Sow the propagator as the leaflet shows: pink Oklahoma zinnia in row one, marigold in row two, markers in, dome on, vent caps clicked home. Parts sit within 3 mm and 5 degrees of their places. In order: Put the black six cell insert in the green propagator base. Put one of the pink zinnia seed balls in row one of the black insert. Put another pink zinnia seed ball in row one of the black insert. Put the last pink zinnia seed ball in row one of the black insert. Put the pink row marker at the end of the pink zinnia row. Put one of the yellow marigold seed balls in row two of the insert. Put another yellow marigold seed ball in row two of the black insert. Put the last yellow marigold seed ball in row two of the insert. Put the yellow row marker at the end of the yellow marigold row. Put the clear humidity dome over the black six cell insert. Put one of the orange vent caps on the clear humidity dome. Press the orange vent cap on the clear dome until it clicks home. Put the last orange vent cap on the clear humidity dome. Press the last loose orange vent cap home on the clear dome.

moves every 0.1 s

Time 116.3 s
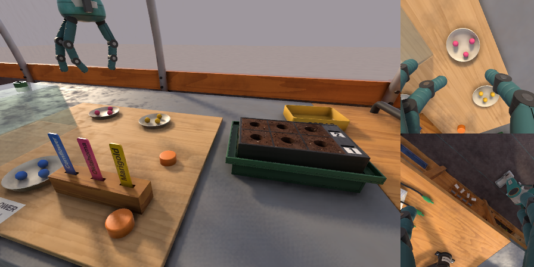C528 R628496202500600500411500454126t500425646i512574647m488574647e608463134 L435514370500600501572499569067t500532651i512431647m488466649e398452305 E518529

Lt500489496m500516497
Lt500491495
hold
Lm500502500
hold
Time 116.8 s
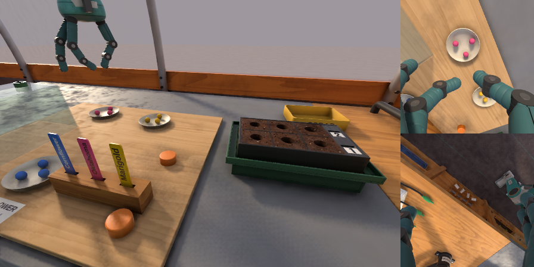C528 R628496202500600500411500454126t500425646i512574647m488574647e608463134 L435514370500600501572499569041t500516645i512431647m488485646e398452305 E518529

L500502500
L500513500
L499525500
L499531499
L500529498
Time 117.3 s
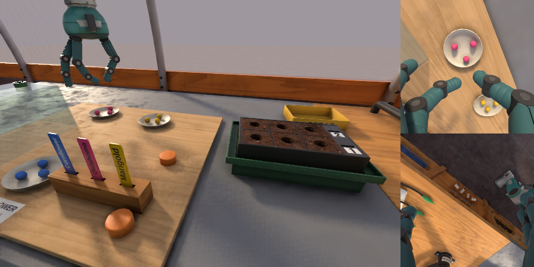C528 R628496202500600500411500454126t500425646i512574647m488574647e608463134 L435525369500600500572500569040t500516645i512431647m488485646e397456305 E518529

L500529498499500501500
L499530498
L499530499500500500500
L499529499
L499522500
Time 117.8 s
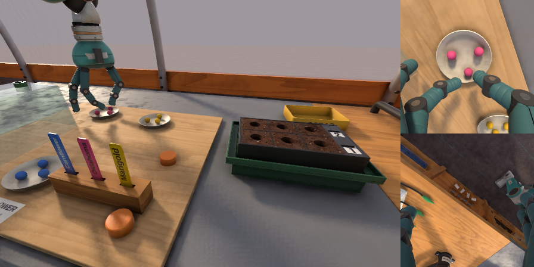C528 R628496202500600500411500454126t500425646i512574647m488574647e608463134 L435540369499600499572501569040t500516645i512431647m488485646e398462306 E518529

L499515500
L500510500
L500507499
hold
hold
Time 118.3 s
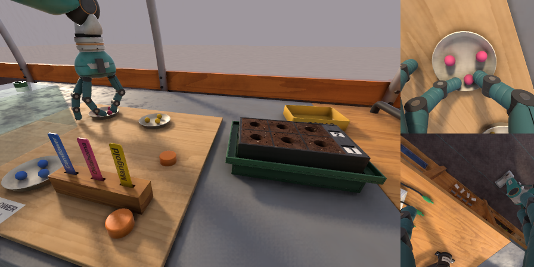C528 R628496202500600500411500454126t500425646i512574647m488574647e608463134 L434544368499600500572501569040t500516645i512431647m488485646e399465306 E518529

hold
Lt500498500m500504499
Lm500505498
Lm500505498
Lm500504499
Lm500504499
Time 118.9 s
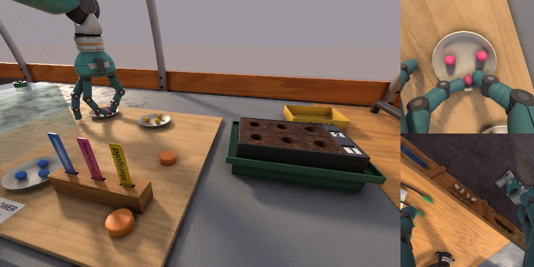C528 R628496202500600500411500454126t500425646i512574647m488574647e608463134 L434544368499600500572501569037t500514645i512431647m488490645e399465306 E518529

hold
Lm500504499
Lt500498500m500504499
Lm500504498
Lm500505498
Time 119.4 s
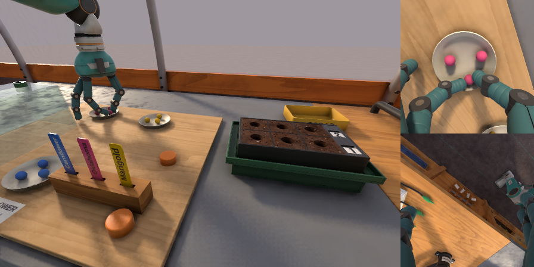C528 R628496202500600500411500454126t500425646i512574647m488574647e608463134 L434544368499600500572501569036t500515646i512431647m488492645e399465306 E518529

Lt500497500
Lm500505498
L500499500
L503490500
L507481499500502500500
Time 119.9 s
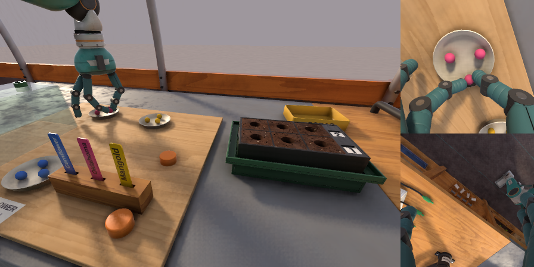C528 R628496202500600500411500454126t500425646i512574647m488574647e608463134 L435541368500600500572501569035t500515647i512431647m488493644e399464306 E518529

L519479498500503500500
L532483496500504500500
L542487494500505500500
L546490492500506500500e520496510
L550492489500506500500e524495511
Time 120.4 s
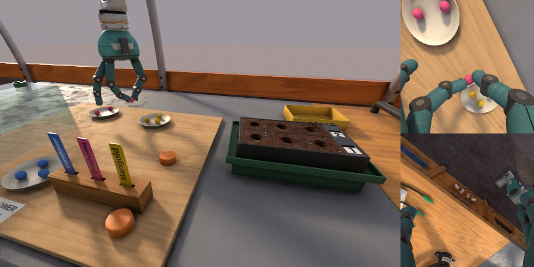C528 R628496202500600500411500454126t500425646i512574647m488574647e608463134 L452534366500600500578500563035t500515647i512431647m488493644e405461310 E518529

L552493486500506500500
L553493484500507500500
L551495482499507500500
L552495479500506499500
L552496478500506499500
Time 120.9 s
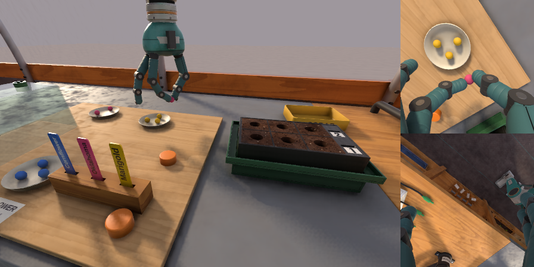C528 R628496202500600500411500454126t500425646i512574647m488574647e608463134 L480531357500600500584500554035t500515647i512431647m488493644e419460315 E518529

L553497476500507500500
L552497474500507500500
L550495472500506500500
L548492471500506500500e535494502
L547493471500506500500
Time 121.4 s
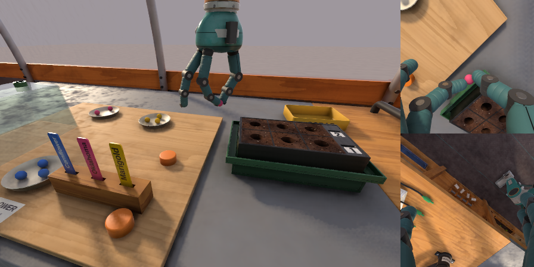C528 R628496202500600500411500454126t500425646i512574647m488574647e608463134 L510527341499600500591500542035t500515647i512431647m488493644e438460317 E518529

L547496471500507499500
L545498469500507499500
L544499467500506500500
L540499467500506500500
L536500467500506500500
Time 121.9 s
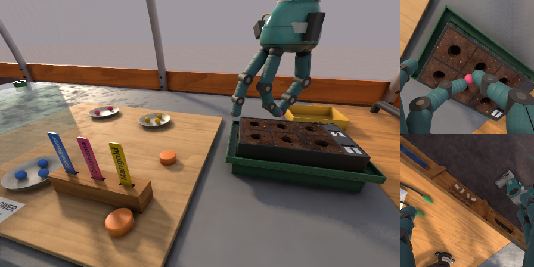C528 R628496202500600500411500454126t500425646i512574647m488574647e608463134 L534526323499600500595500530035t500515647i512431647m488493644e458460315 E518529

L530502470500505499500
L525504473500504499500
L519507480500503500500
L513510487500502500500
L507511493
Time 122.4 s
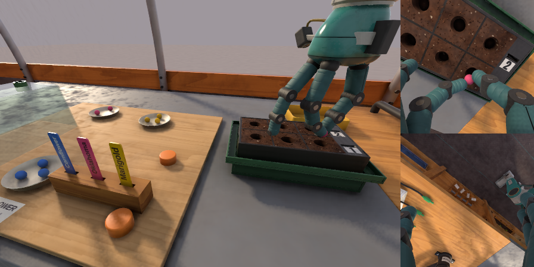C528 R628496202500600500411500454126t500425646i512574647m488574647e608463134 L544529312500600500597500525035t500515647i512431647m488493644e470462312 E518529

L502508499
L500504501
hold
hold
hold
Lt500503500m500498500
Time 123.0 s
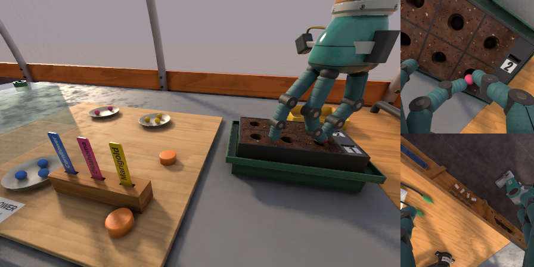C528 R628496202500600500411500454126t500425646i512574647m488574647e608463134 L545531312500600500597500525036t500515647i512431647m488493644e471463311 E518529

Lt500502499
Lt500502499m500498500
Lt500503500m500498500
Lt500501500m500497501
Lt500499500m500495502
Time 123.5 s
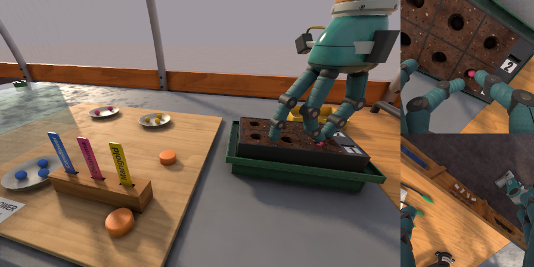C528 R628496202500600500411500454126t500425646i512574647m488574647e608463134 L545531312500600500597500525041t500518646i512431647m488489645e471463311 E518529

hold
hold
hold
L496493502500503500500t500499499
L491487505500505500500
L481487510500508500500
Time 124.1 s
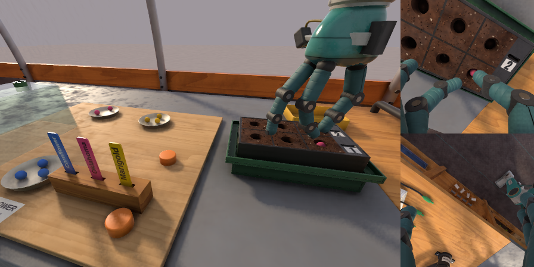C528 R628496202500600500411500454126t500425646i512574647m488574647e608463134 L543529313500600501598500521040t500516645i512431647m488486646e469461312 E518529

L470493514499511501500
L462497518499515501500
L460499520500517500500
L458499521500518500500
L457500520500518500500
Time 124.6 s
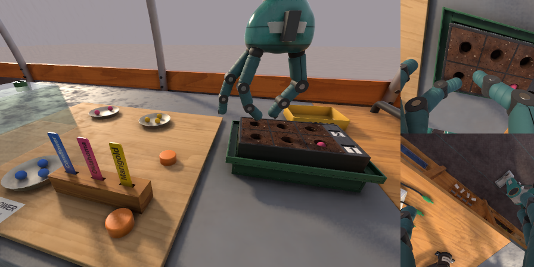C528 R628496202500600500411500454126t500425646i512574647m488574647e608463134 L526526322500600500600500497040t500516645i512431647m488486646e450460317 E518529

L455501521500518500500
L452502522500518500500e456496499
L453503522500518501500
L454503522500518501500
L454505522499518500500
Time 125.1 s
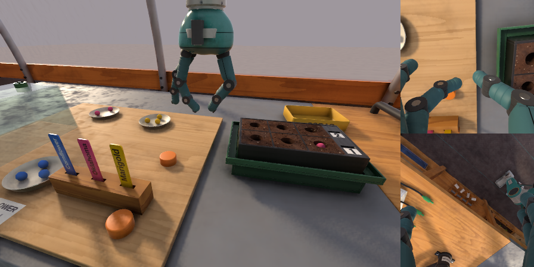C528 R628496202500600500411500454126t500425646i512574647m488574647e608463134 L501528333500600500593500464040t500516645i512431647m488486646e427459316 E518529

L453504524500519500500
L455504522500518500500
L455504521500518501500
L455504520500519501500
L456505519500519500500
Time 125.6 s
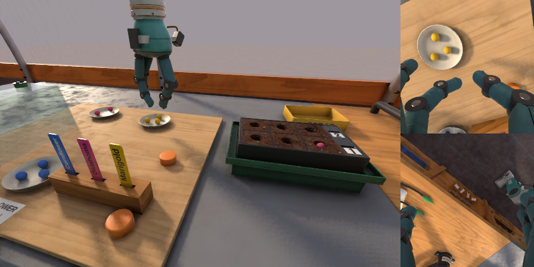C528 R628496202500600500411500454126t500425646i512574647m488574647e608463134 L474530346500600500573500432040t500516645i512431647m488486646e409459311 E518529

L456505521500518500500
L457505523500518500500e481498491
L455504524500519500500e483497491
L454503523500519500500
L455503522500518500500
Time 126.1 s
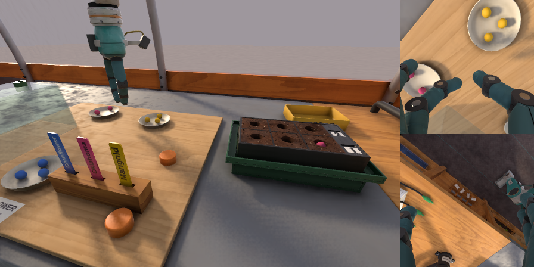C528 R628496202500600500411500454126t500425646i512574647m488574647e608463134 L452532357500600500549500413040t500516645i512431647m488486646e398459306 E518529

L458507521500517501500
L464507517501515500500
L468508513501513500500
L475510510500511500500
L484511508500508501500
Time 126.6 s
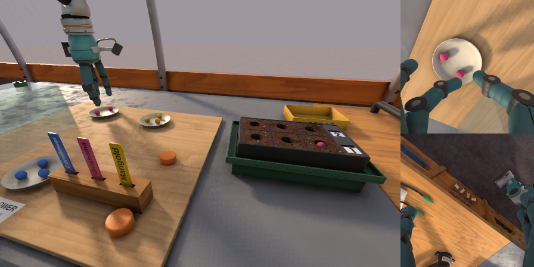C528 R628496202500600500411500454126t500425646i512574647m488574647e608463134 L431536367500600500521500402040t500516645i512431647m488486646e394461304 E518529

L492511505
L497510501
L499506499500500500500
hold
hold
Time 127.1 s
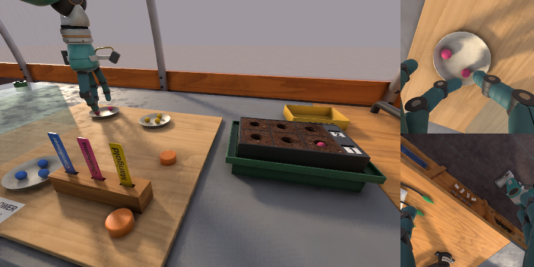C528 R628496202500600500411500454126t500425646i512574647m488574647e608463134 L429540368500600500517500402040t500516645i512431647m488486646e395463304 E518529

L500502501
L500504502501500499500
L500506501
L499506500
L499507500
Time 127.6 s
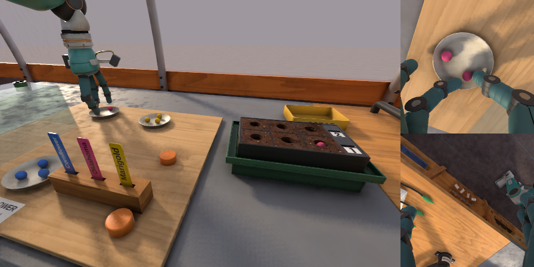C528 R628496202500600500411500454126t500425646i512574647m488574647e608463134 L428543368501600501518501402040t500516645i512431647m488486646e395464304 E518529

L499506501
L500504501
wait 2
Lt500500501
Lt500498501m500504500
Lt500497501
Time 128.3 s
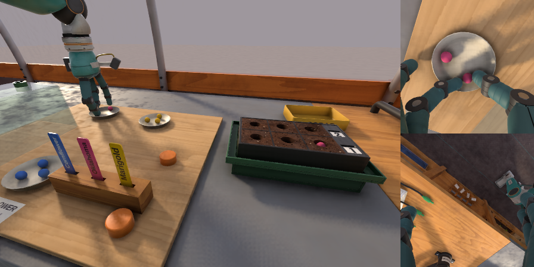C528 R628496202500600500411500454126t500425646i512574647m488574647e608463134 L428544368501600501518500402039t500515646i512431647m488487646e395465304 E518529

Lt500497500m500504499
Lm500505499
Lm500505498
Lt500499499m500505498
Lt500500499
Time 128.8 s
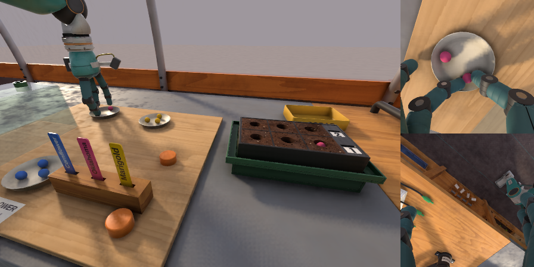C528 R628496202500600500411500454126t500425646i512574647m488574647e608463134 L428544368501600501518500402036t500513646i512431647m488490646e395465304 E518529

Lt500501498
Lt500501499
hold
Lt500499500
Lt500497500
